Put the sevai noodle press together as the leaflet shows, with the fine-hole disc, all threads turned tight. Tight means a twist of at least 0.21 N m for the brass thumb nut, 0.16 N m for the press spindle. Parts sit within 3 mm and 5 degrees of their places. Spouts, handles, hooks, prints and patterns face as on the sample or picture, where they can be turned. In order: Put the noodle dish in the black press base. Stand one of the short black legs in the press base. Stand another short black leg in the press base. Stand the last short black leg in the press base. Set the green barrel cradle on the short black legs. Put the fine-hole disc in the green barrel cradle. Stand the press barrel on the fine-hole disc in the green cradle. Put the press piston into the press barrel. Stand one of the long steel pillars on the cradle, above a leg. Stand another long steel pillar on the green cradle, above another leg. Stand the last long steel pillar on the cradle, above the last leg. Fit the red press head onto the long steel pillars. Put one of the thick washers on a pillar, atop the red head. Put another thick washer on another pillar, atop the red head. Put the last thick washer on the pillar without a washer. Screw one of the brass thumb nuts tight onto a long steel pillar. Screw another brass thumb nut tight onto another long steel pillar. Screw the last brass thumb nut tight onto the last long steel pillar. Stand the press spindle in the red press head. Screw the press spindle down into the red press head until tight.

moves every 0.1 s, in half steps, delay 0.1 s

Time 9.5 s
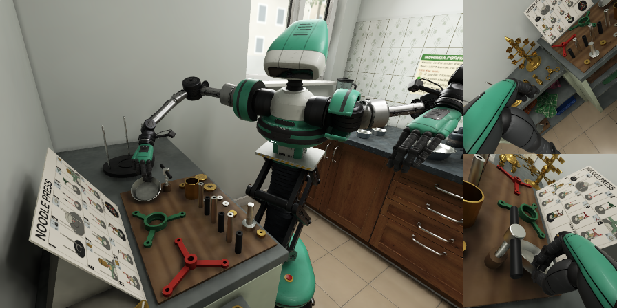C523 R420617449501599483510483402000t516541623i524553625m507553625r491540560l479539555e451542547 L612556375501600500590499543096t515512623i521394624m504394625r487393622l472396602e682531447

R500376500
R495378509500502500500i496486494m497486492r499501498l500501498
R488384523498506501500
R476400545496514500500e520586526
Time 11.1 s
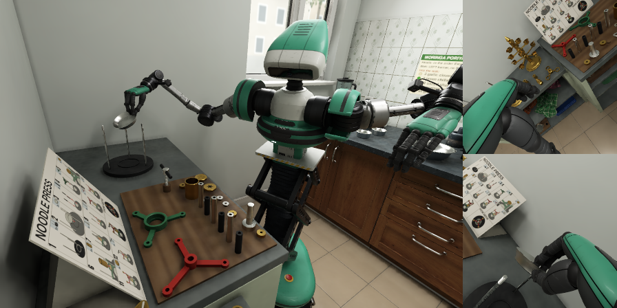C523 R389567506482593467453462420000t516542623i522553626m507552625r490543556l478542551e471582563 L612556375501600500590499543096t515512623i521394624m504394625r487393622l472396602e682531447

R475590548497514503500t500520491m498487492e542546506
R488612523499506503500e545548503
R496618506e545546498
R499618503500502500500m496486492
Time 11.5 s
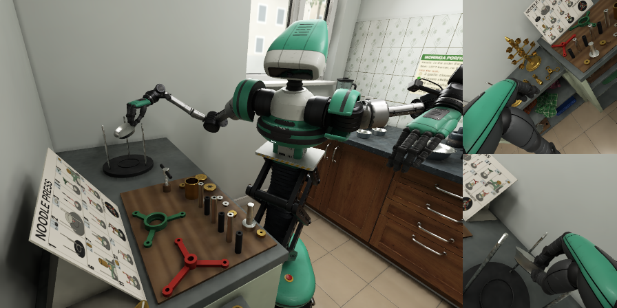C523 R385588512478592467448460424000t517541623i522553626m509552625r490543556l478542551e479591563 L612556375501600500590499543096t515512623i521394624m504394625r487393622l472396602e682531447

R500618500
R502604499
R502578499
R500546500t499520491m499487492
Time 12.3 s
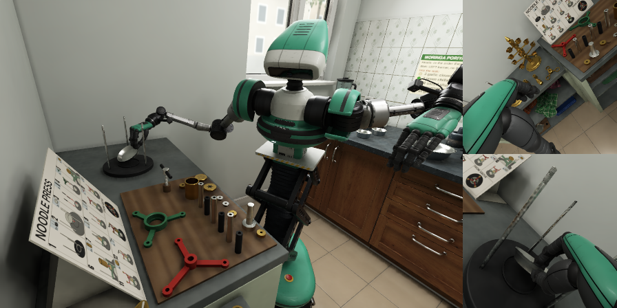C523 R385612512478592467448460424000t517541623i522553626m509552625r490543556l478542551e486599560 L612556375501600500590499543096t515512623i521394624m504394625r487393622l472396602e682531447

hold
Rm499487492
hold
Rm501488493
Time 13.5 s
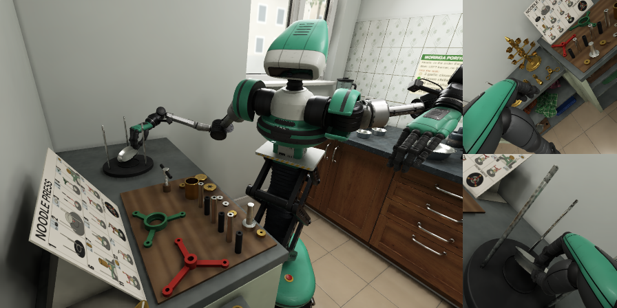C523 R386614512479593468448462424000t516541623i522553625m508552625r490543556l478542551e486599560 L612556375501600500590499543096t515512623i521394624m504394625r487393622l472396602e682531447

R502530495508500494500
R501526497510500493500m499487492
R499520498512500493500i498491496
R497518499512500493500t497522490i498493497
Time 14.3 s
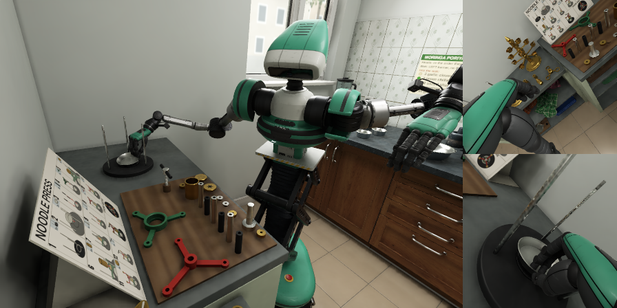C523 R386623512488598482445478419000t513538624i524552625m506552624r490543556l478542551e483596561 L612556375501600500590499543096t515512623i521394624m504394625r487393622l472396602e682531447

R499514498508500494500t499512495i499496498m500494496
R502510499t500505499i499499500m500498500
R502506499504500498500t500501500i500501501m500502501
Rt500500499i500502501m500503501
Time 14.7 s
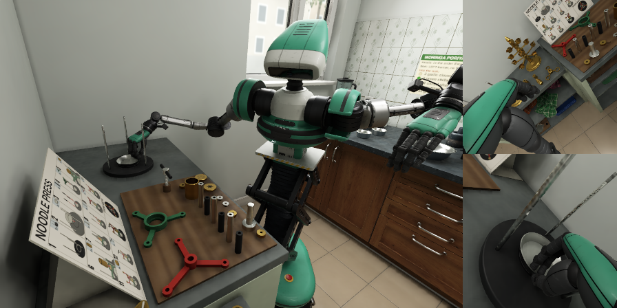C523 R386625512490598485445482419002t513536625i524553626m506552625r490543556l478542551e481595561 L612556375501600500590499543096t515512623i521394624m504394625r487393622l472396602e682531447

R500502500502500499500t500500499i500502500m500503500
R500502500t500499499i500503500m500503500
Rt501495500i500507500m500507500r500499501l500499501
Rt501491500i500509498m500510500r500497503l501498503
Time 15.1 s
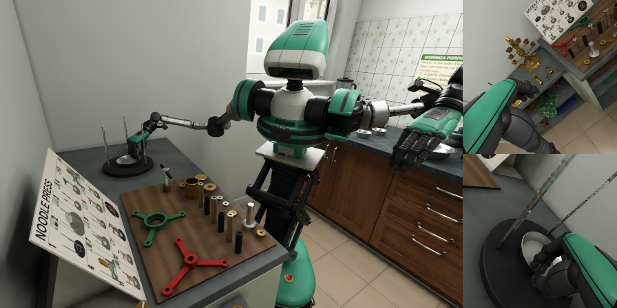C523 R386625511491599486445483418008t513534624i524557626m506557625r490542556l478541551e481595561 L612556375501600500590499543096t515512623i521394624m504394625r487393622l472396602e682531447

Rt502494500i500510499r500498506l500498505
Ri500506500m500505501
Rt501500501i500502501r500500503l500500502
R501492502r500500502l501500502
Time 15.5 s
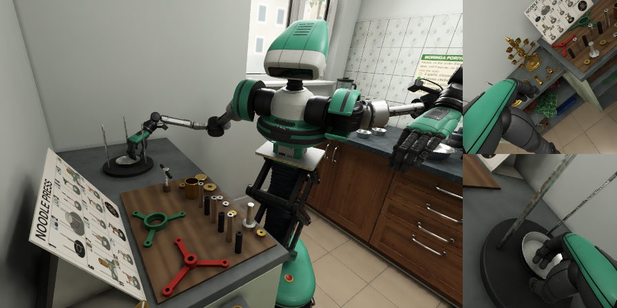C523 R386625511490599486445483418023t515528624i524566625m506565625r490540562l478539556e481595561 L612556375501600500590499543096t515512623i521394624m504394625r487393622l472396602e682531447

R503482503r500500502
R502478506r500500502
Rr500500502l500500502e498516481
Rr500500502e499530461
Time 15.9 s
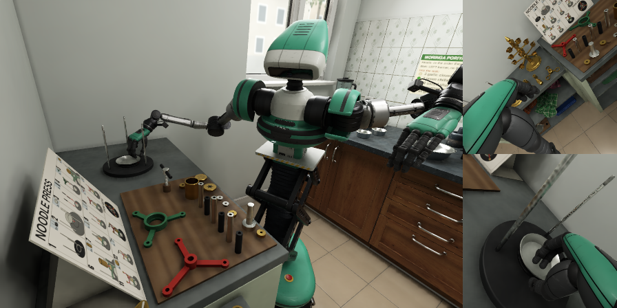C523 R386622512490599486445483418023t515528625i524565625m506565626r490540564l479539558e481595560 L612556375501600500590499543096t515512623i521394624m504394625r487393622l472396602e682531447

Re501536452
R500494500t500499500i500501500m500502500e498528455
R500468500t500495500i500505500m500505500e490512472
R500434500e482492493
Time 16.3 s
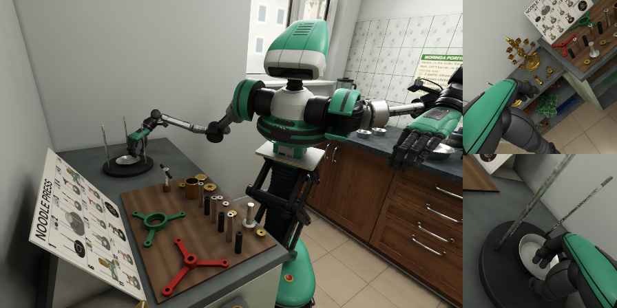C523 R386620512491599486445483418026t515527625i524567625m506567626r490540566l478539559e481601552 L612556375501600500590499543096t515512623i521394624m504394625r487393622l472396602e682531447

R500402500
R502388499
R500380500
R500378500
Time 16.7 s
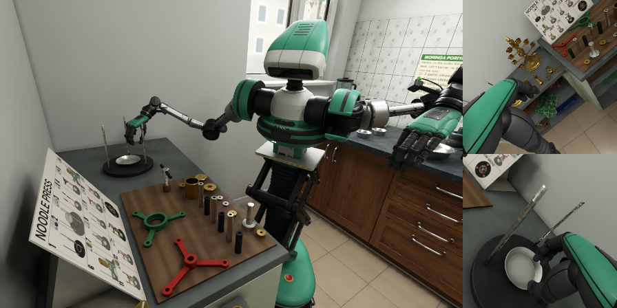C523 R386599512490599486445483418032t515523625i524570625m506570626r490540566l478539559e474595554 L612556375501600500590499543096t515512623i521394624m504394625r487393622l472396602e682531447

R500378500e457440516
R502380495
R513386479
R526398458501498497500
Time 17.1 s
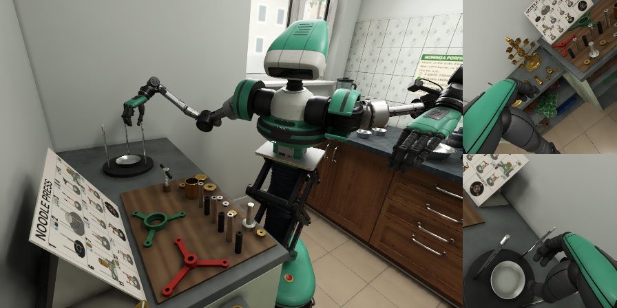C523 R386578511490599486445483418032t515523625i524570625m506570626r490540566l478539559e468586556 L612556375501600500590499543096t515512623i521394624m504394625r487393622l472396602e682531447

R542428432501496497500
R553460412502494499500
R560490400502492499500
R561506398502494499500
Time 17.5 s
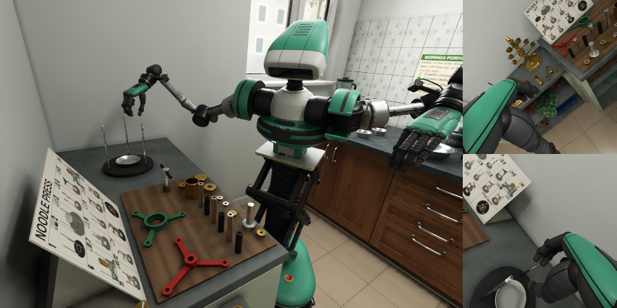C523 R396565495492599488447485416032t515523625i524570625m506570626r490540566l478539559e463578555 L612556375501600500590499543096t515512623i521394624m504394625r487393622l472396602e682531447

R563518399501494497500
R563522399501494497500
R566524400501492497500
R567524402501492497500
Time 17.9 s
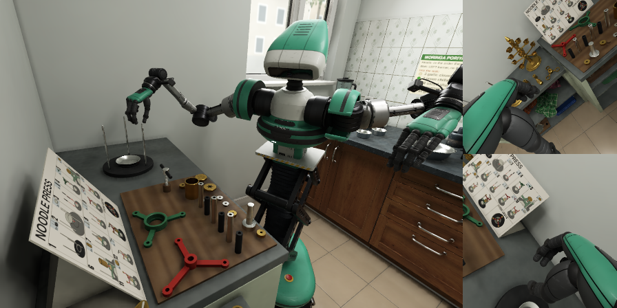C523 R407569477493599489450487414032t515523625i524570625m506570626r490540566l478539559e462578554 L612556375501600500590499543096t515512623i521394624m504394625r487393622l472396602e682531447

R569522403501494497500
R572520404502494499500
R574520405502494499500
R575522407499492498500e473446483
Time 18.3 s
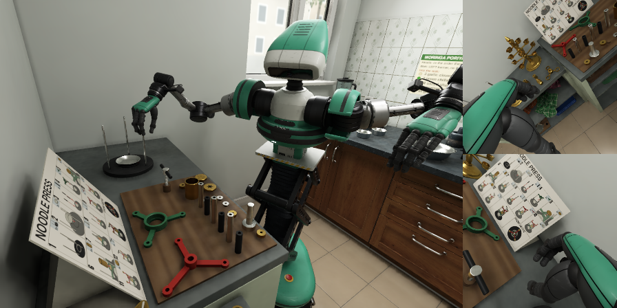C523 R423574455495600492454490412032t515523625i524570625m506570626r490540566l478539559e457570552 L612556375501600500590499543096t515512623i521394624m504394625r487393622l472396602e682531447

R571520413499492498500e472452471
R566520420499494498500e476488449
R566518420500496500500
R572520415499494498500
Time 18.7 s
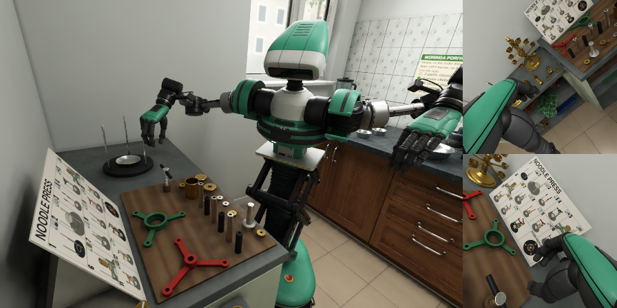C523 R435578441496600492457491410032t515523625i524570625m506570626r490540566l478539559e453564547 L612556375501600500590499543096t515512623i521394624m504394625r487393622l472396602e682531447

R579520411502492499500
R581518411502492499500
R582518412502494499500
R584520416502494499500
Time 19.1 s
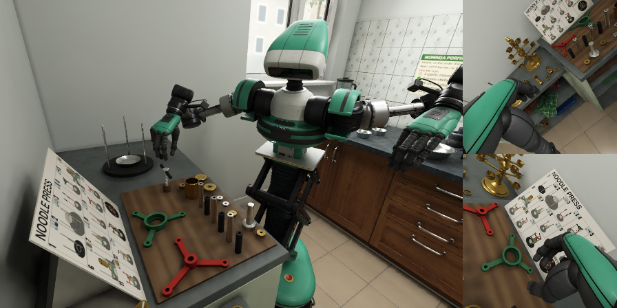C523 R452583421497600494462493408032t515523625i524570625m506570626r490540566l478539559e452576521 L612556375501600500590499543096t515512623i521394624m504394625r487393622l472396602e682531447

R586522417502494499500
R587522419502494499500
R588522421501494497500
R591522422502492499500
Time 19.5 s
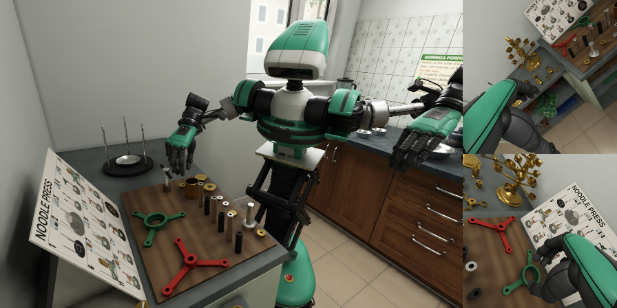C523 R470587405498600496466496406032t515523625i524570625m506570626r490540566l478539559e456580501 L612556375501600500590499543096t515512623i521394624m504394625r487393622l472396602e682531447

R591522424502492499500
R594522425502494499500
R596524428501494497500
R598524430502494499500
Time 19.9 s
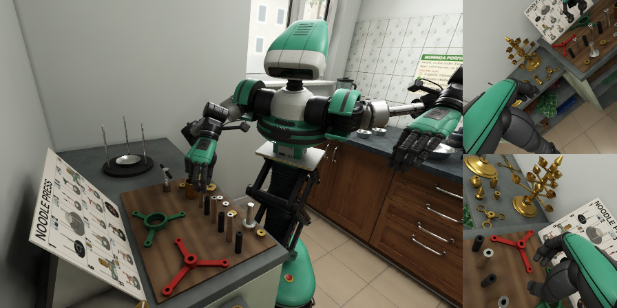C523 R486592391498600498470497405032t515523625i524570625m506570626r490540566l478539559e463581488 L612556375501600500590499543096t515512623i521394624m504394625r487393622l472396602e682531447

R596526430502494499500
R594530431502494499500
R581540441501494497500
R562550456
